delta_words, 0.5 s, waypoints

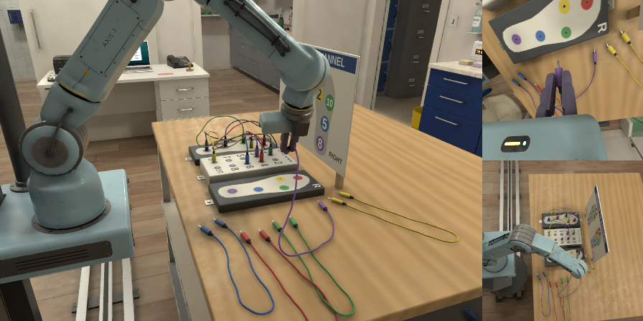R 112 312 779, -6 96 29, 98 0 22, 10. Base. Camera 480, 0 41 91, 100 0 0

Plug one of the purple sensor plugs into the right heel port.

R left 115 down 4 away 47 tipnear 31 tipright 7 close 10
